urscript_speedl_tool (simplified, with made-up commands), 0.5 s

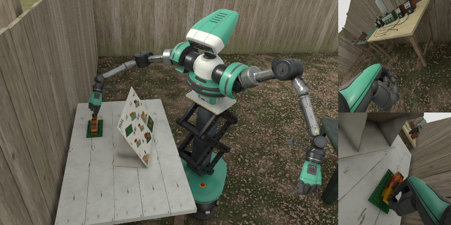R -422 925 1344, -25 97 -5, 19 0 -98, 4, tips 15 33 124, 16 58 125, 7 45 63, -10 43 56, -22 42 51. L 591 827 695, 1 100 1, 40 -1 92, 0, tips 17 -37 106, 18 -57 108, 6 -43 74, -10 -40 66, -21 -39 59. Base. Camera 1001, 3 55 83, 100 -5 0

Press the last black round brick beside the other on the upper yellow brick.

right: speedl(in_tool([0.003, 0.000, -0.001, 0.00, 0.00, 0.00]), a=5)
right: rq_move(255)
right: set_thumb([0.000, 0.000, 0.000])
right: set_index([0.000, 0.000, 0.000])
right: set_middle([0.000, 0.000, 0.000])
right: set_ring([0.000, 0.000, 0.000])
right: set_little([0.000, 0.000, 0.000])
left: speedl(in_tool([0.000, 0.000, 0.000, 0.00, 0.00, 0.00]), a=5)
left: rq_move(254)
left: set_thumb([0.000, 0.000, 0.000])
left: set_index([0.000, 0.000, 0.000])
left: set_middle([0.000, 0.000, 0.000])
left: set_ring([0.000, 0.000, 0.000])
left: set_little([0.000, 0.000, 0.000])
set_base([0.000, 0.000, 0.000])
